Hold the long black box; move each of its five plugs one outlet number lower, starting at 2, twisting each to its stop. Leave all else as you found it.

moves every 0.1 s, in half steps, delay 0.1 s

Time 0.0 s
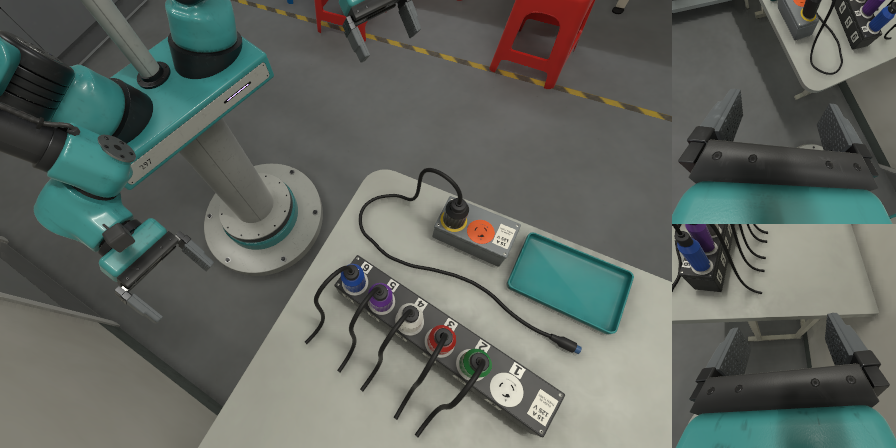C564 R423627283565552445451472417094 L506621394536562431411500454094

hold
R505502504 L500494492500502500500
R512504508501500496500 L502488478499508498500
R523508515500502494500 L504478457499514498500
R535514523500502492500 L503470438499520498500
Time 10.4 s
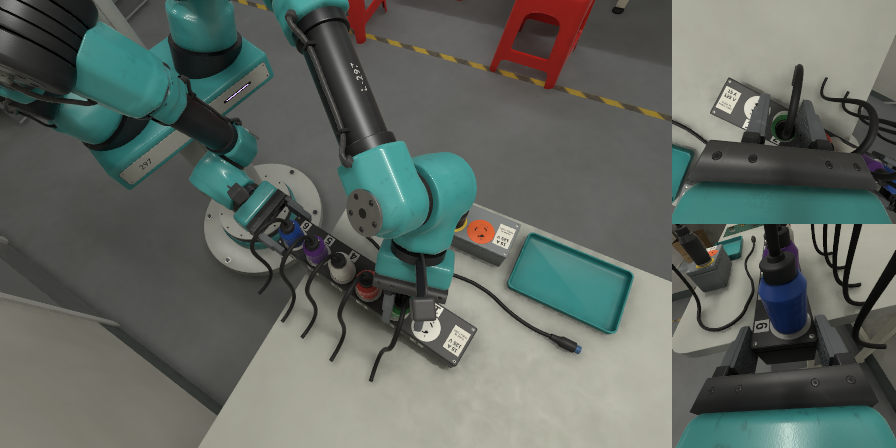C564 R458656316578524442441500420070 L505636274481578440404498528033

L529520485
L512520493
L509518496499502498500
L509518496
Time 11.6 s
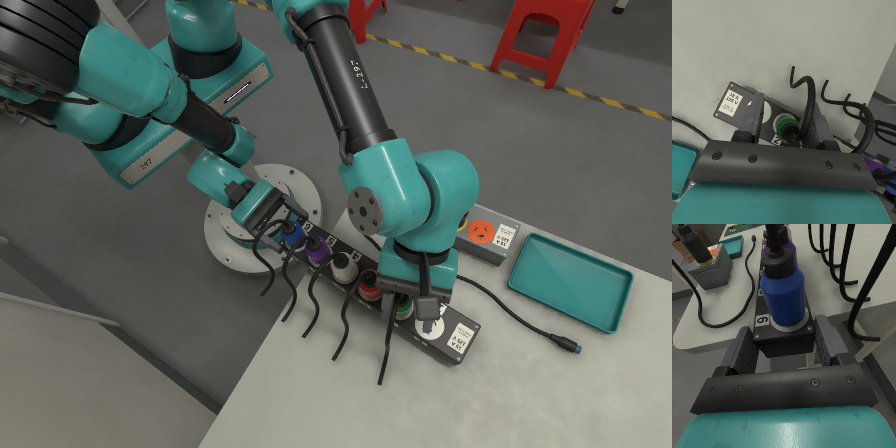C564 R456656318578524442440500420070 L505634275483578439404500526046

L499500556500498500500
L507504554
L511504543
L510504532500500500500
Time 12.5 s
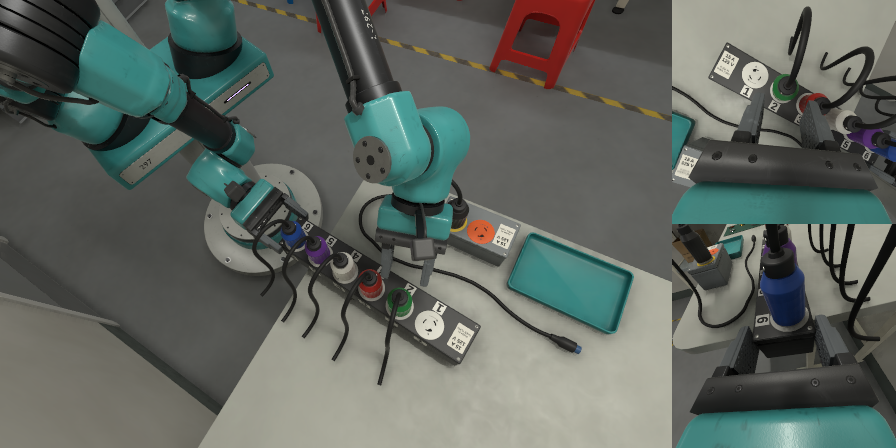C564 R456656318578524442440500420070 L506635290484578439403500525046

R496502499500502500509
hold
hold
hold
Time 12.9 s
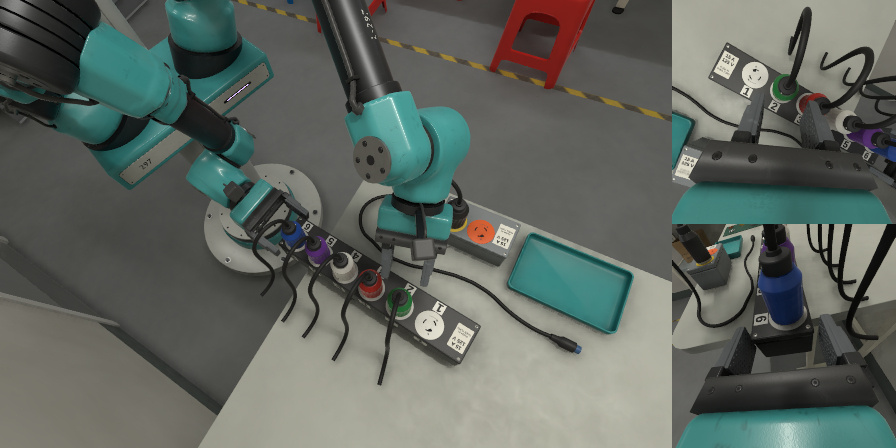C564 R456656318578524442440500420079 L506634290484578439403500525046

R504500499
R509500496500498500500
R512500493500496500500
R511500491500496500500
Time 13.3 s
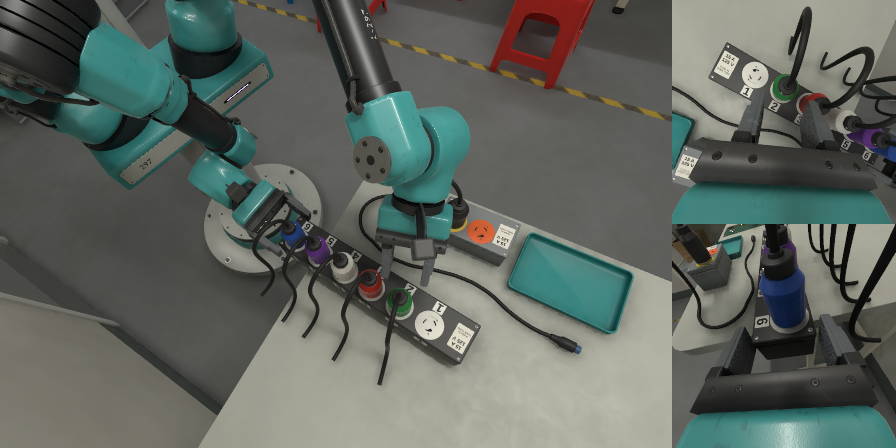C564 R457656317578524442440500420079 L506634290484578439403500525046

R508500494500496500500
hold
hold
R500500500500500500477
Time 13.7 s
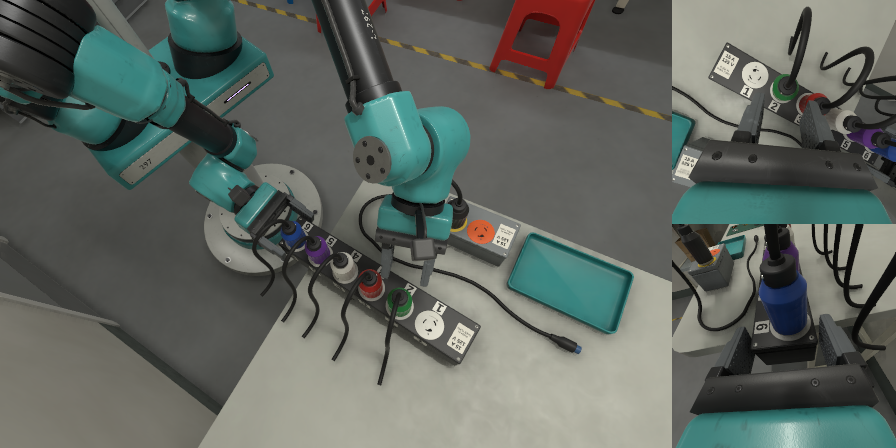C564 R459656316579524444442500418079 L506634290484578439403500525046

hold
hold
hold
hold
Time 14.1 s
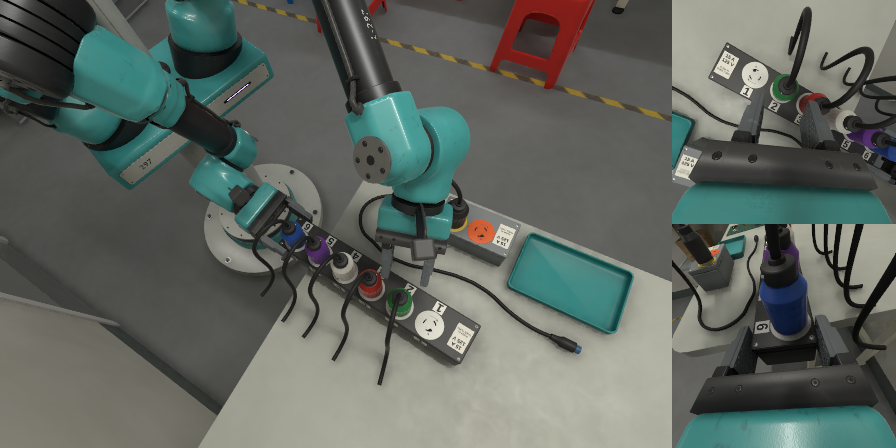C564 R459656316579524444442500418070 L506634290484578439403500525046

hold
L496512486
L489524472
L488532463500498500500
L488534461
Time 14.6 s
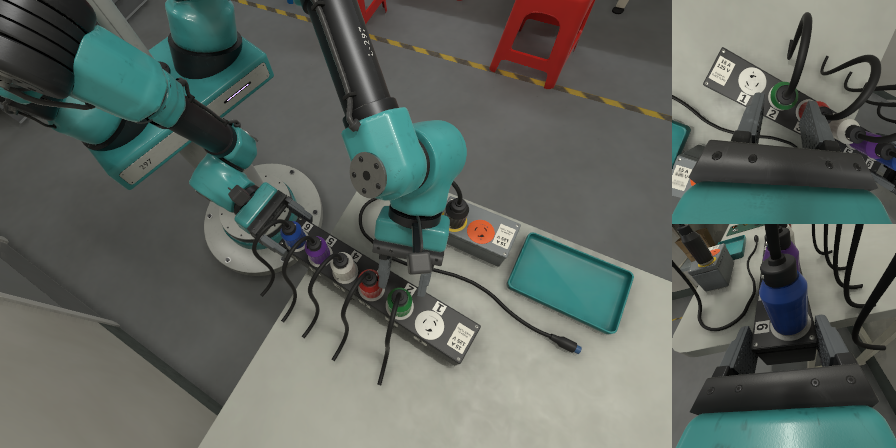C564 R459656316579524444442500418070 L505638286484578439403500525046

L490530464
L491522473
L496512486
L495510494500500500482
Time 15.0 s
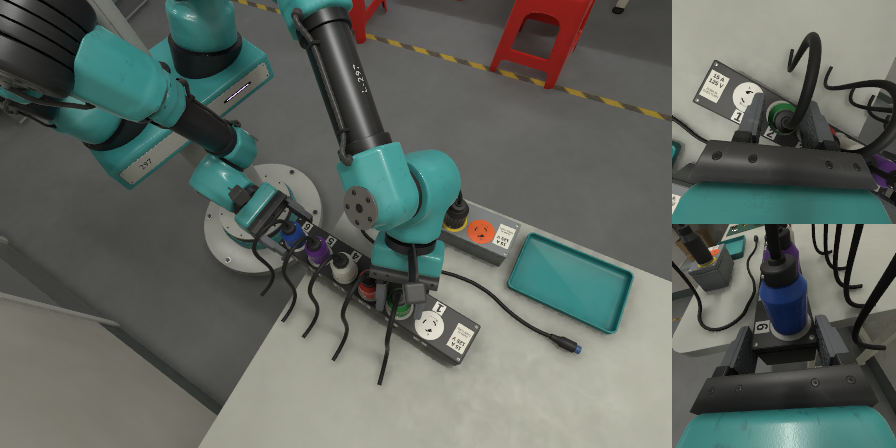C564 R459656316579524444442500419070 L503643280484578439403500525045

hold
hold
hold
hold
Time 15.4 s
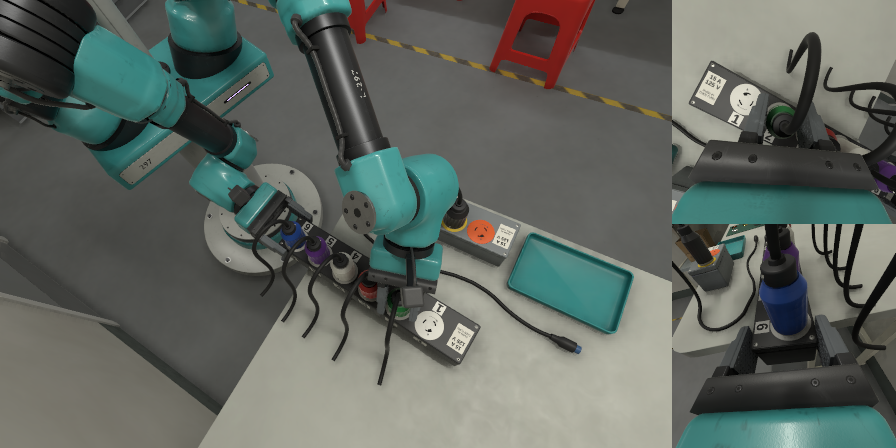C564 R459656316579524444442500419070 L503644279484578439403500525037

hold
L502500499500492500500
L502500499500484500500
L502500499500488500500
hold
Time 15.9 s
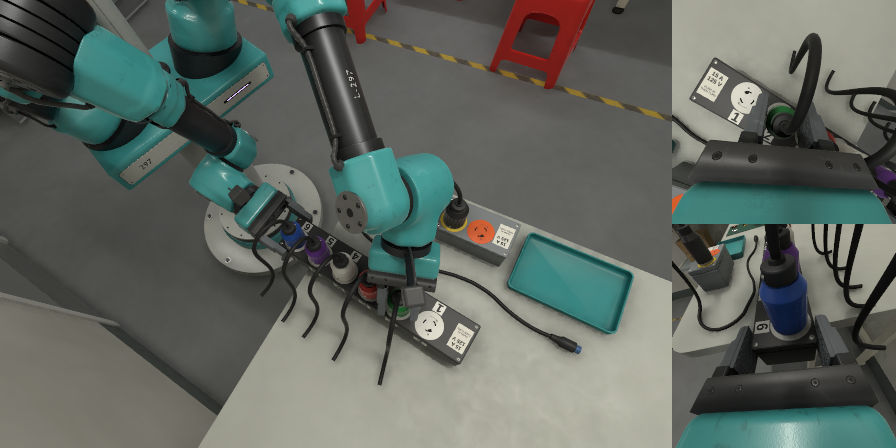C564 R459656316579524444442500419070 L503644279488578438402500519037

hold
L500500500500500500500
L500500500500504500500
L500498500
L500494500
L500488500500502500500
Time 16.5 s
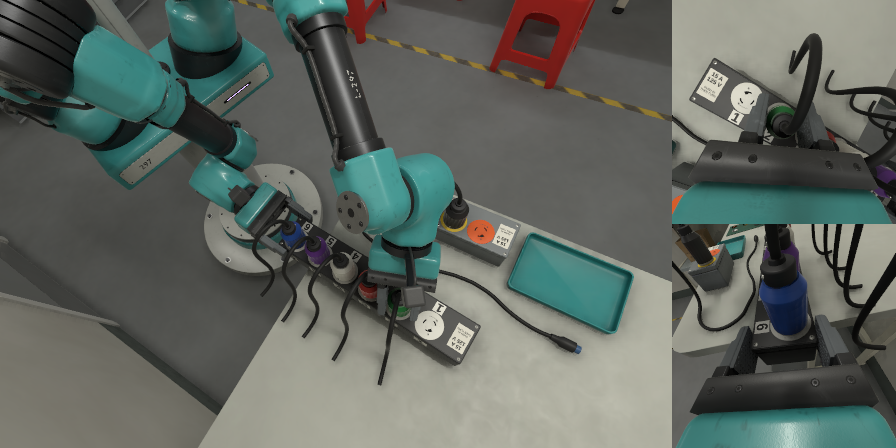C564 R459656316579524444442500419070 L503644279487578439402500520037

L500484500
L502484501
hold
hold
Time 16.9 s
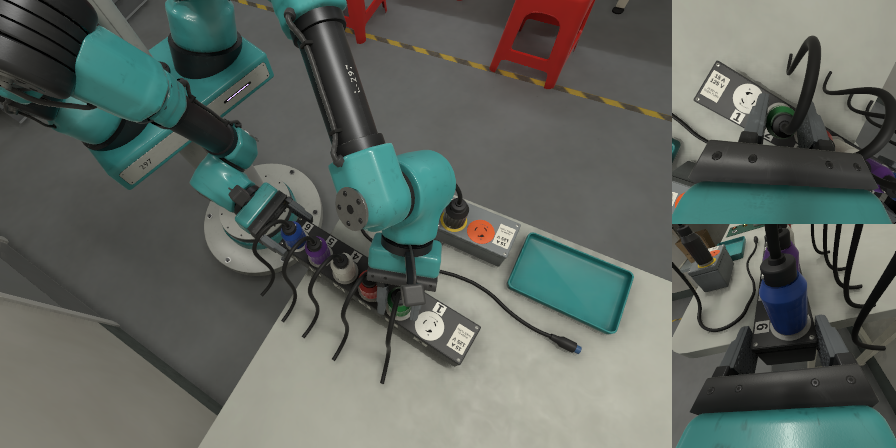C564 R459656316579523443442500419070 L503641279487578439402500521037

hold
L500492500
L502482501
L508474494
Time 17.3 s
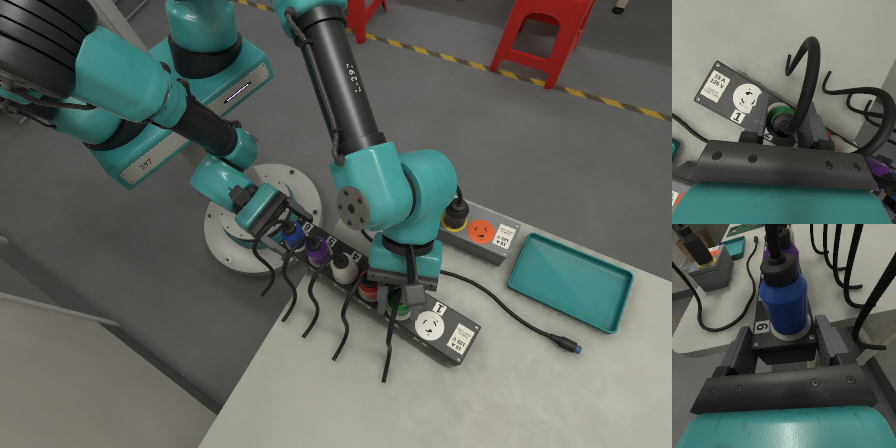C564 R459656316579523443442500419070 L503641279486578439402500521037

L518476487500502500500
L526486481
L536496477
L536500475500502500500
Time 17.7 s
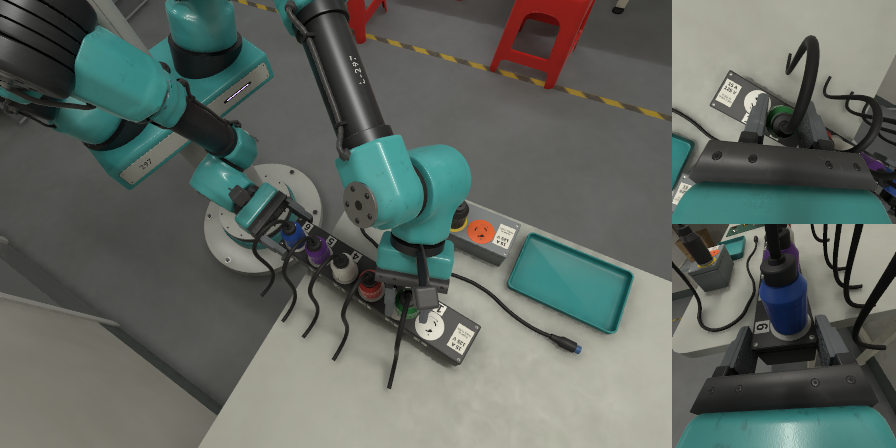C564 R459656316579524444442500419070 L507636277486578439402500522037

L534504476
L521510483
L511514491
L505508497498500499500
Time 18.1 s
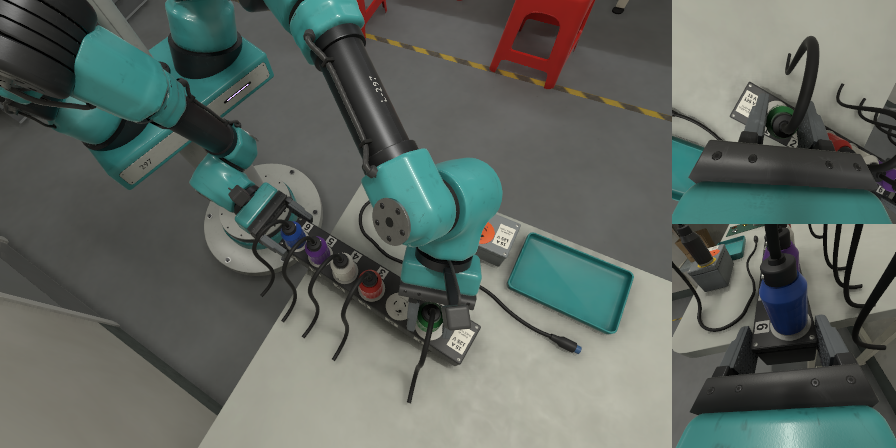C564 R459656316579524444442500419070 L514637272485578439403500523037

hold
hold
hold
L500502500
L500504500
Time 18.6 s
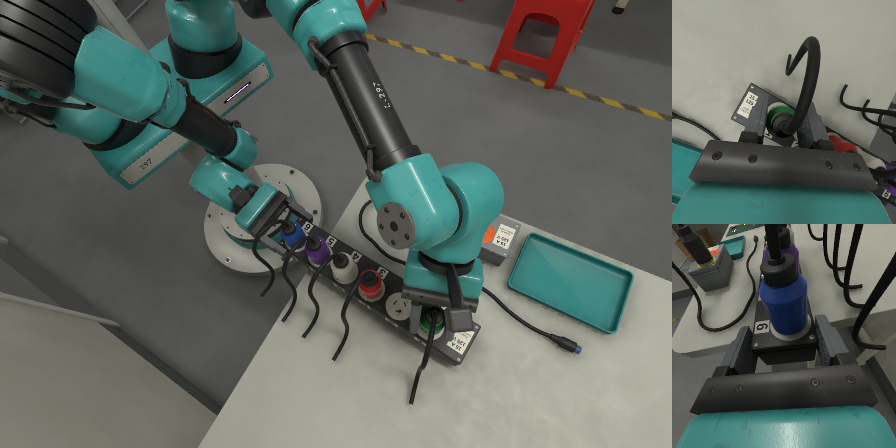C564 R459656316579524444442500419070 L514638271485578439403500523037

L500510500
L500514500
L500518500
L500516500
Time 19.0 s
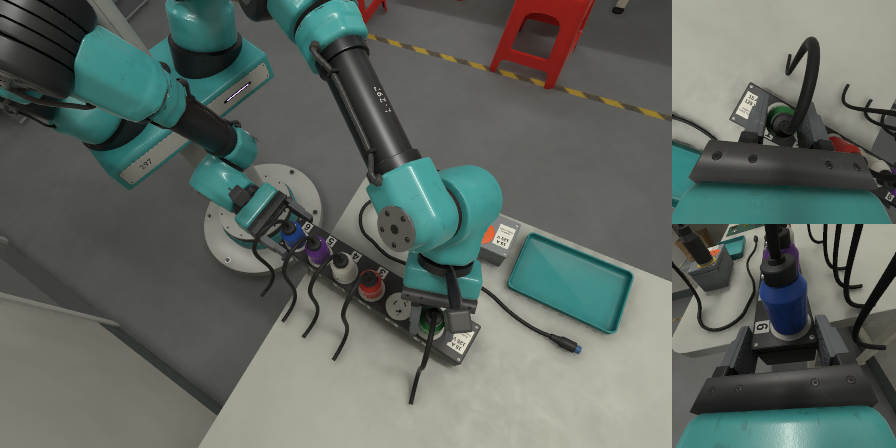C564 R459656316579524444442500419070 L514641271485578439403500523037

L500516500
L500512500500504500500
L498508499500516500500
L496504501500530500500
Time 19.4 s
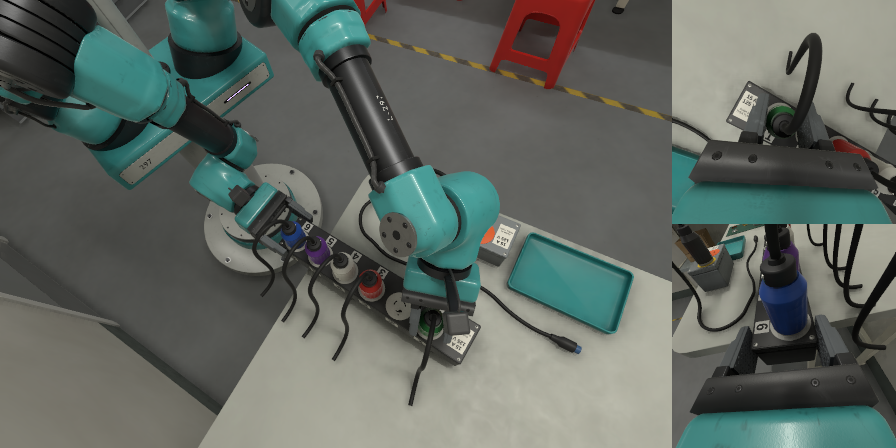C564 R459656316579524444442500419070 L514644271485578439403500524037

L496504501500538500500
L496504501500540500500
L496504501500536500500
L498504501500532500500
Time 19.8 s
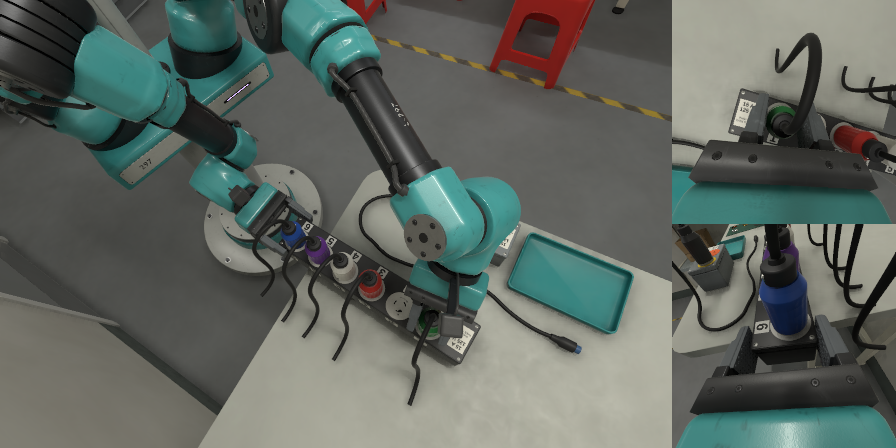C564 R459656316579524444442500419070 L513644272470578445412500547037

L498502501498526499500
L498498501
L498496499
hold
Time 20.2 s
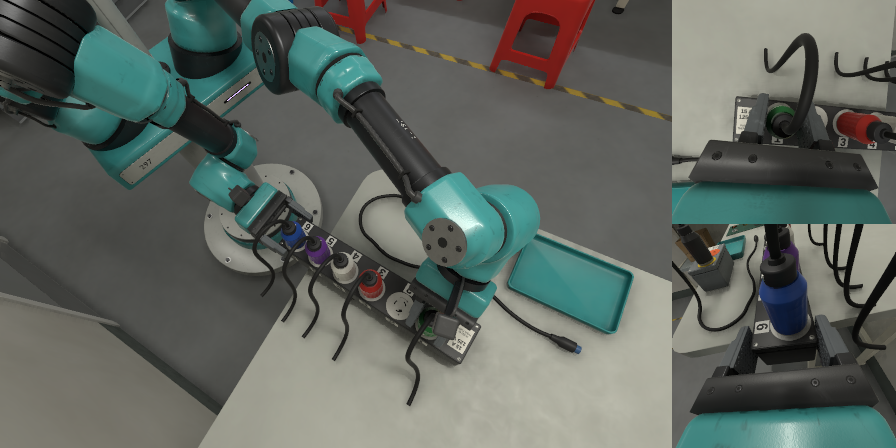C564 R459656316579524444442500419070 L513644272462578450421500561037

hold
L500496500
hold
hold
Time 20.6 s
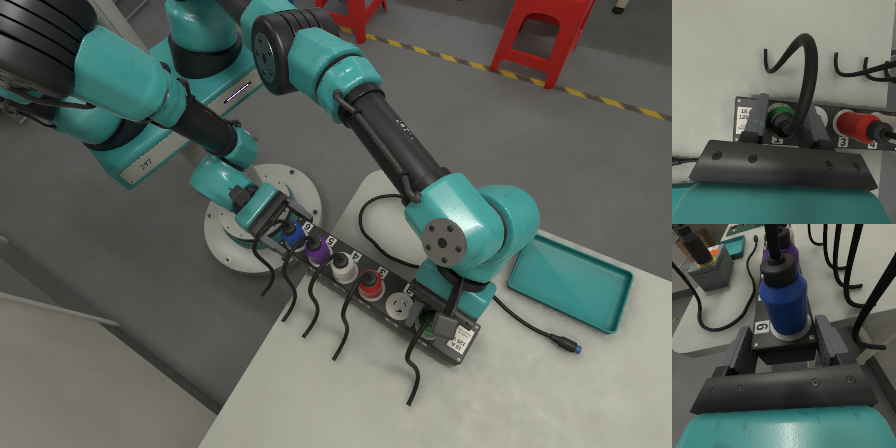C564 R459656316579524443442500419070 L513644272462578450421500561037

L500496500500502500510
L500496500500502500507
hold
hold
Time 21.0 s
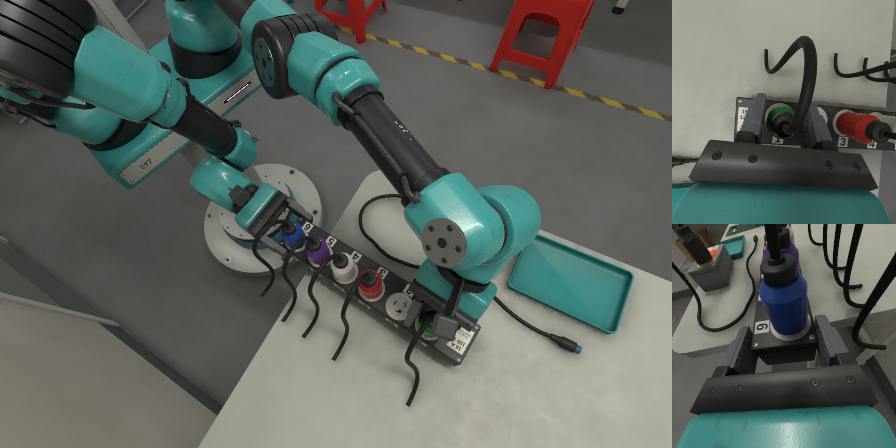C564 R459656316579524443442500419070 L513643272462578450421500561044

L504496507
L512484518
L520470533
L525458551
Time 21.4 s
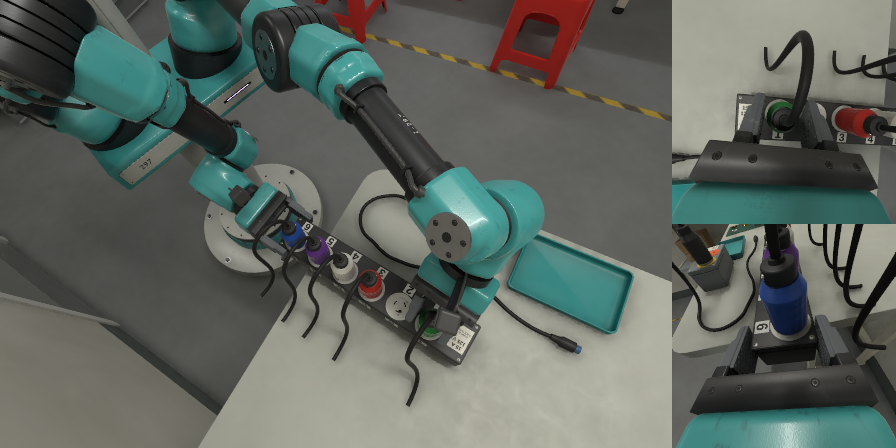C564 R459656316579524444442500419070 L514641274461578451421500562044

L513458558500502500503
L484476549
L457494540
L444498542
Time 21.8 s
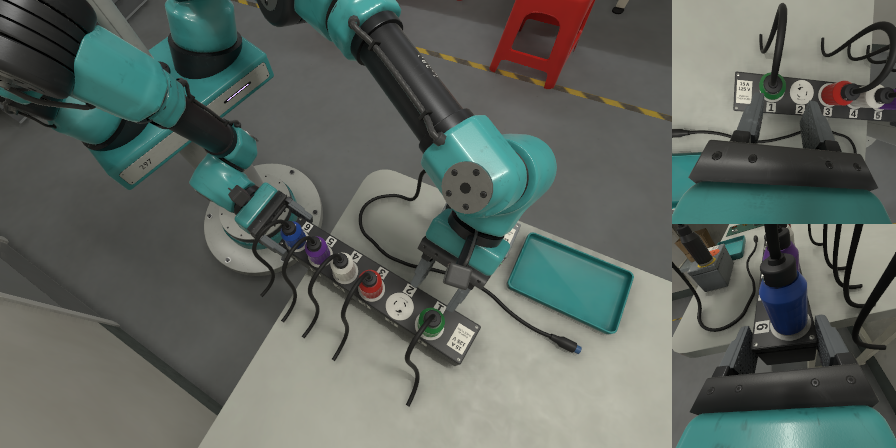C564 R459656316579524444442500419070 L515634284461578451422500562047

L435502546502502499500
L433504543
L447504533
L467502520
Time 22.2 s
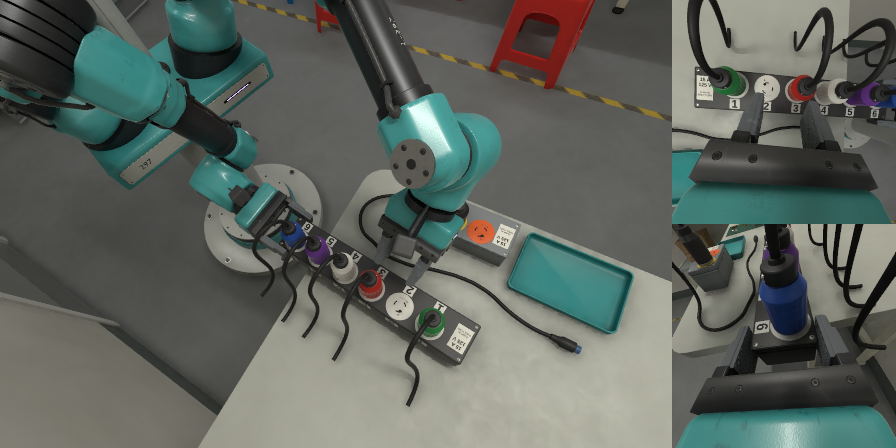C564 R459656316579524444442500419070 L502635294461578451422501563047

L487502509
hold
hold
hold
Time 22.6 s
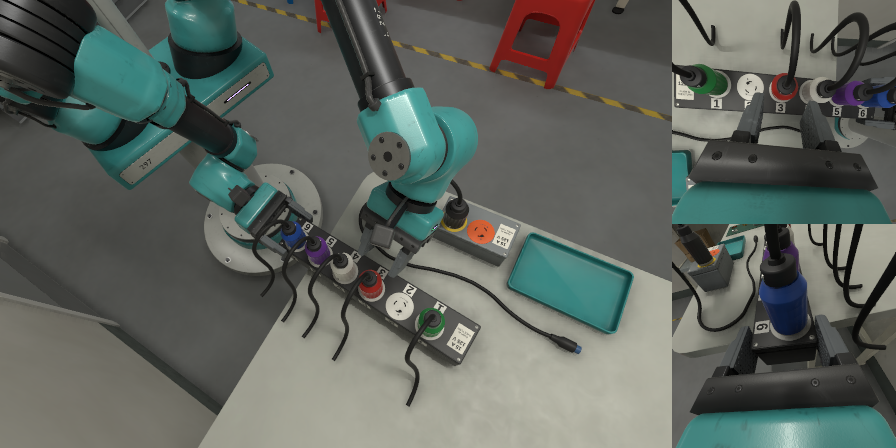C564 R459656316579524444442500419070 L497635297461578452422500563047

hold
L491510489
L479522477
L473532469
L474534468
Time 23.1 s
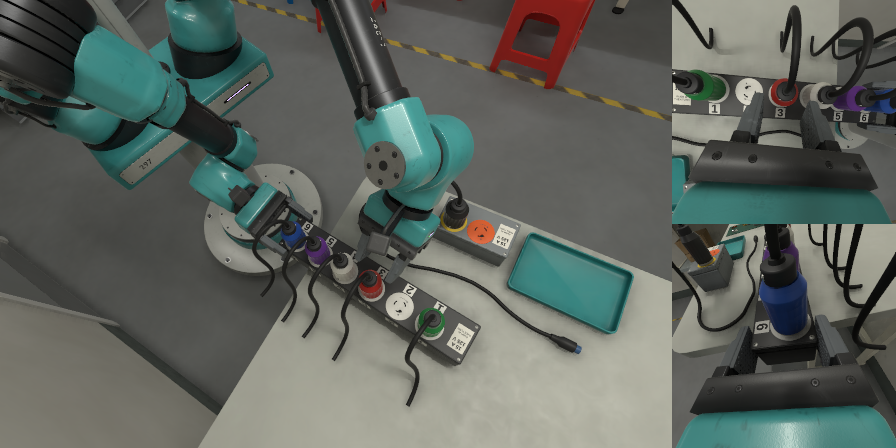C564 R459656316579524444442500419070 L495637294461578452422500563047

L477528472
L483520479
L493510490
L497504497
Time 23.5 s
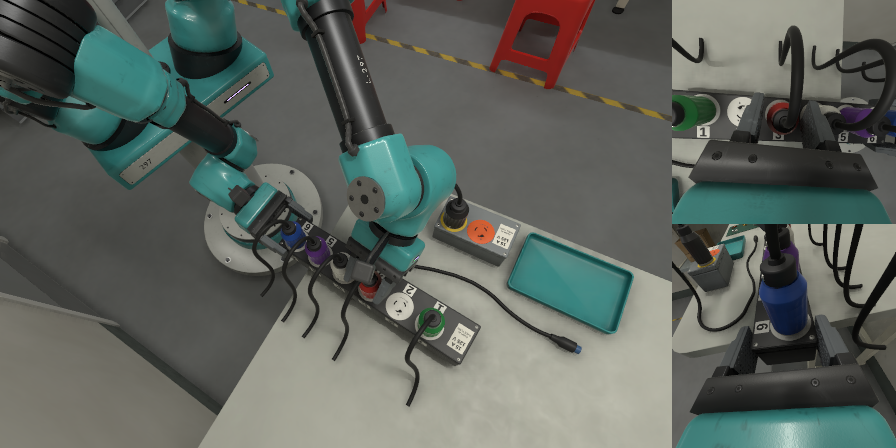C564 R459656316579524444442500419070 L491643288461578452422500563047

L500500500
L500500500500500500480
L500500500
hold
hold
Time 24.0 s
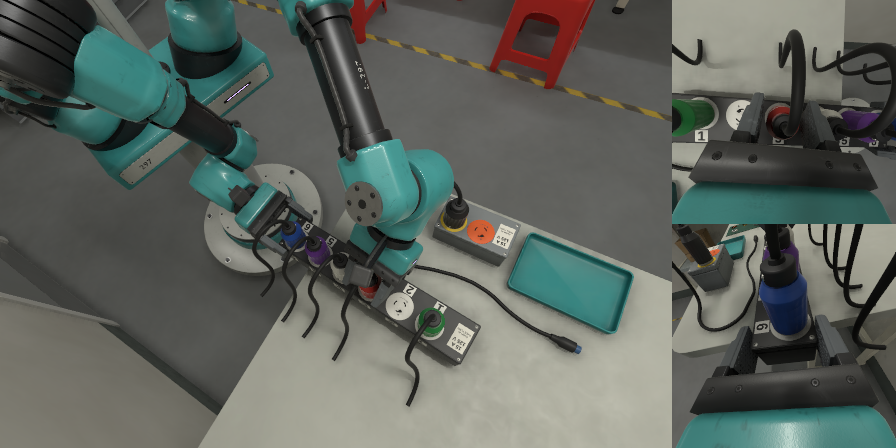C564 R459656316579524444442500419070 L490644288461578452422500563047

hold
hold
hold
hold
L502500499500484500500
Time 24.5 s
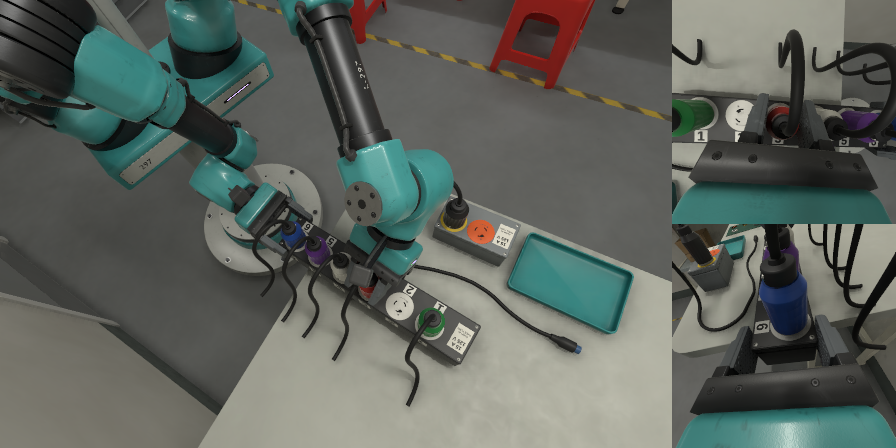C564 R459656316579524444442500419070 L490644288461578452422500563037

L505500497500470500500
L505500497500464500500
L505500497500462500500
L505500497500462500500
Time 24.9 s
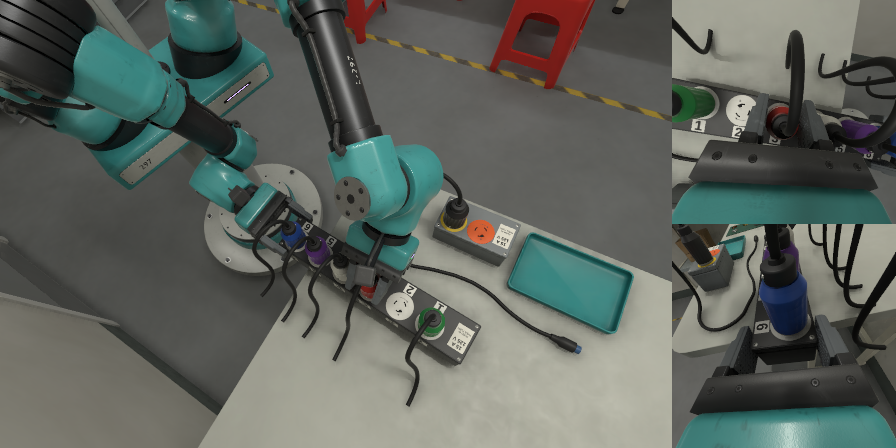C564 R459656316579524444442500419070 L491644288470578446413500549037

L504500499500464500500
L502496499500478500500
L500494500
L500490500
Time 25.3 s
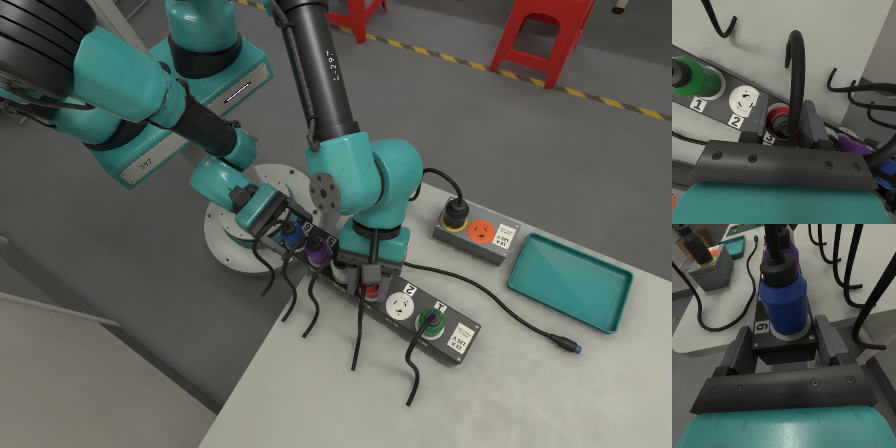C564 R459656316579524444442500418070 L492644287483578440404500528037

L500488500500500500500
L500492500
hold
hold
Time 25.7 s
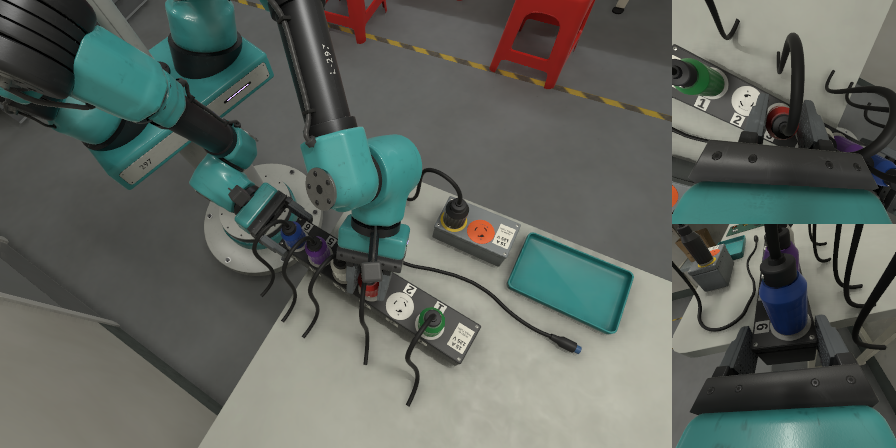C564 R459656316579524444442500419070 L492642287483578440404500527037

L500490500
L502482501
L508476494
L518476487500502500500
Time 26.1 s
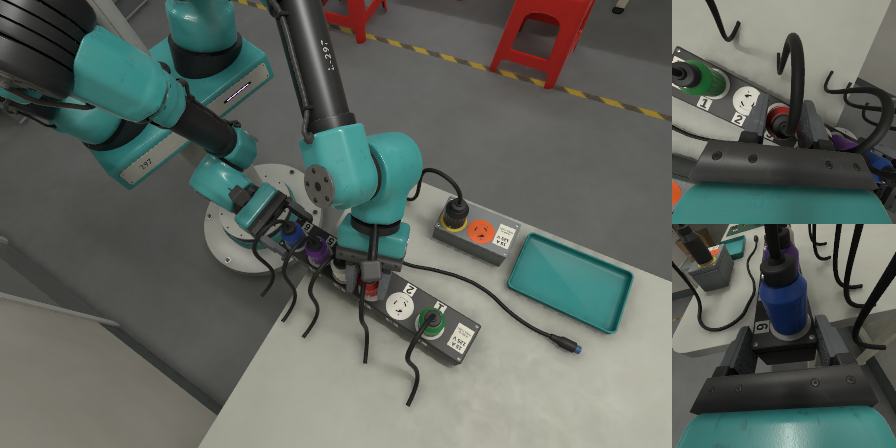C564 R459656316579524444442500419070 L492640287483578440404500527037

L528482481
L536494477500502500500
L536502475
L534504476
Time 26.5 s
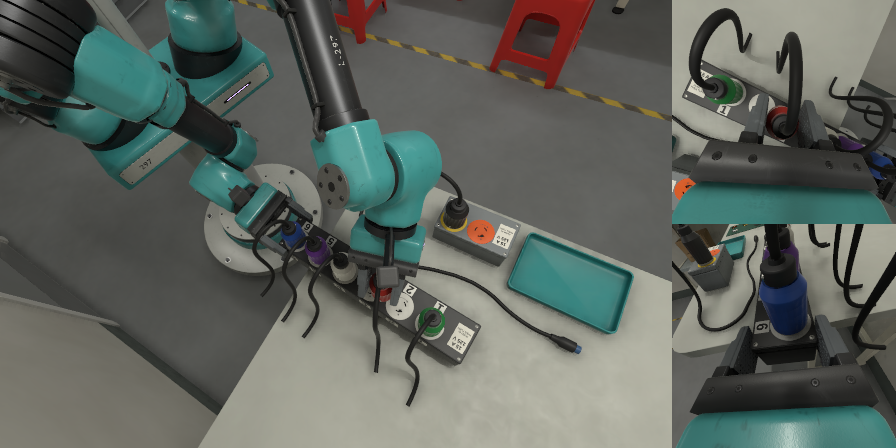C564 R459656316579524444442500419070 L497636283482578441404500528037

L523508484
L513512491500502500500
L505510497
hold
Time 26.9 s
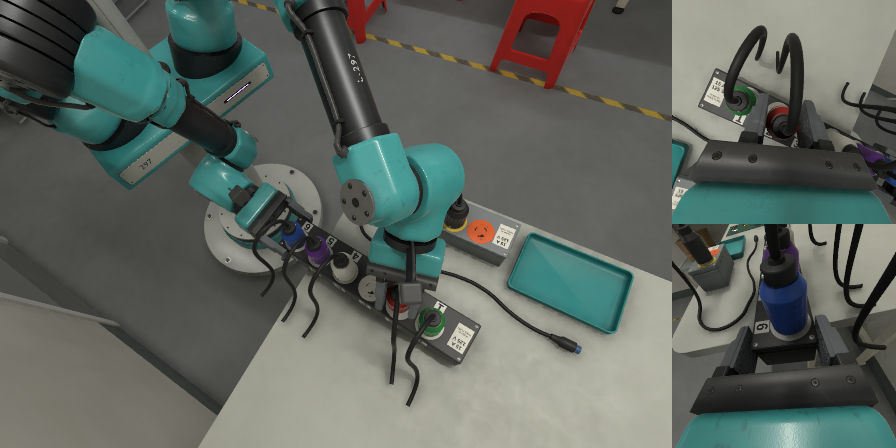C564 R459656316579524444442500419070 L503638279482579441404500529037

hold
hold
L500502500
L501506498
L501510498
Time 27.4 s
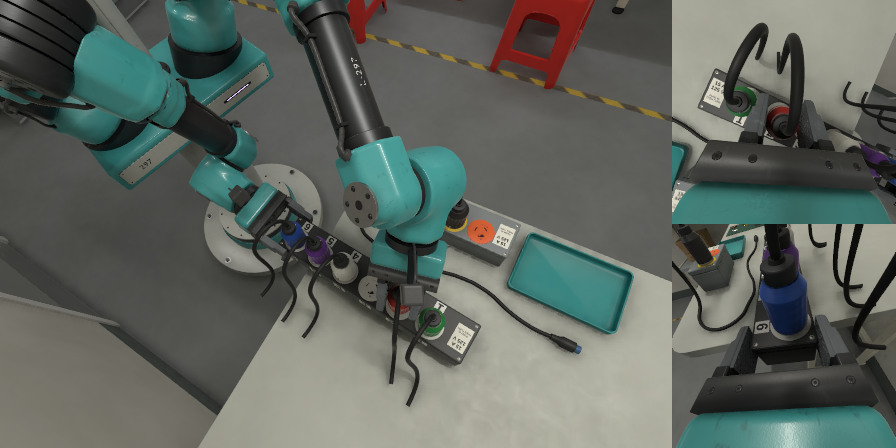C564 R459656316579524444442500419070 L503639279482579441404500530037

L500514500
L500518500
L500520500
L500516500
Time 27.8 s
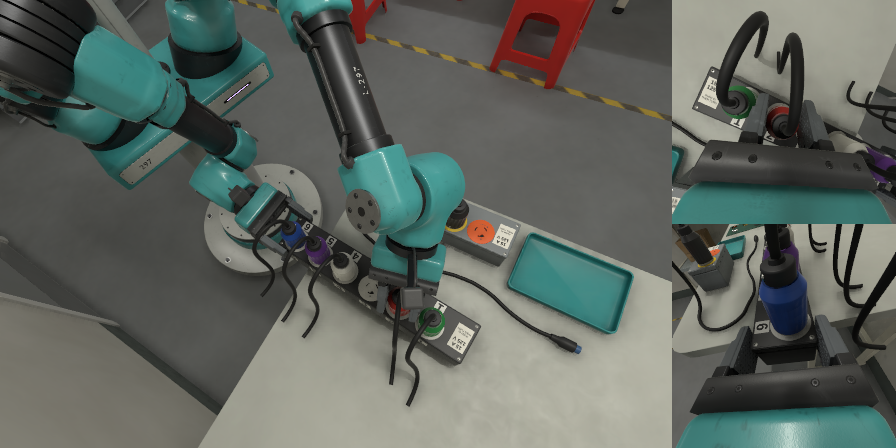C564 R459656316579524444442500419070 L503642279481579441404500530037

L500512500500502500500
L498506499500516500500
L496504501500530500500
L496504501500538500500
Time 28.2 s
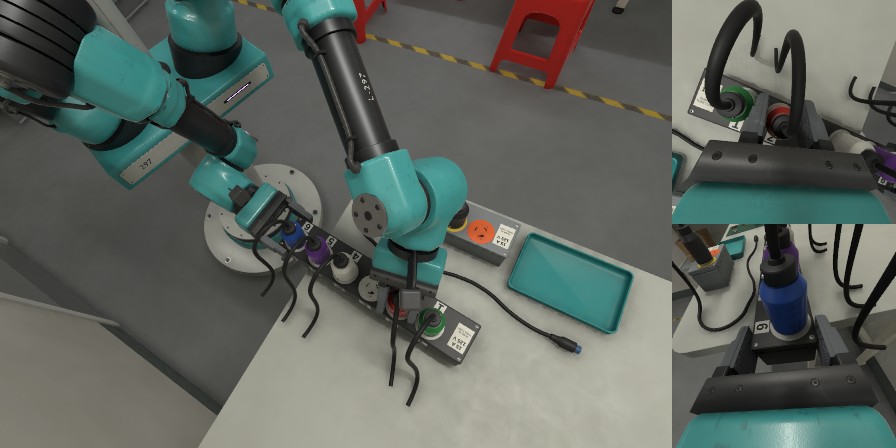C564 R459656316579524444442500419070 L502644279477579443407500537037

L496504501500538500500
L496504501498540499500
L498504501498536499500
L498500501498524499500
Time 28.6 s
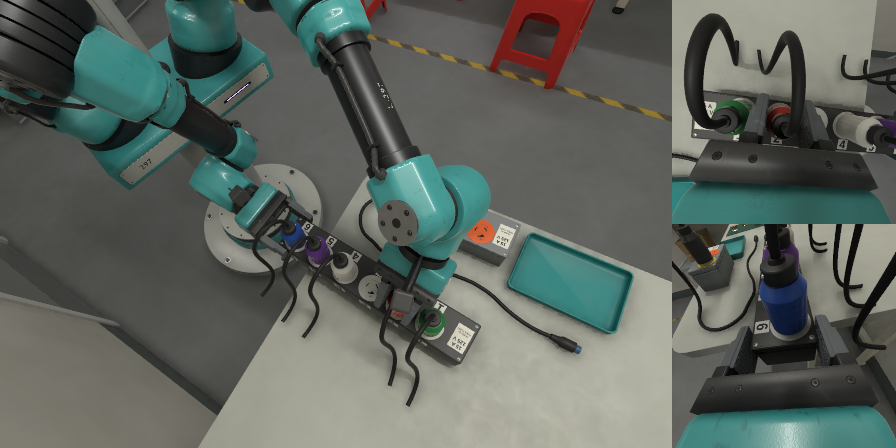C564 R459656316579524444442500419070 L502644280462579451421500561037

L500496500
hold
hold
L500496500500502500510
L500496500500502500507
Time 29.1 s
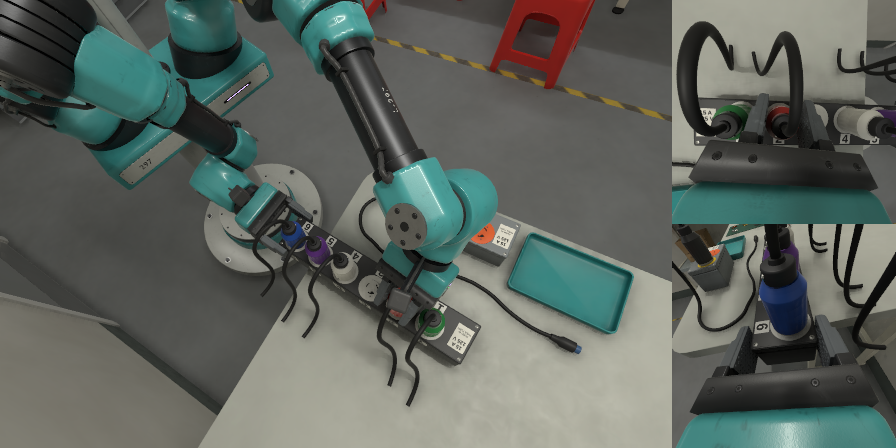C564 R459656316579524444442500419070 L501644280459578453424500565037

hold
hold
L505494506
L514482517
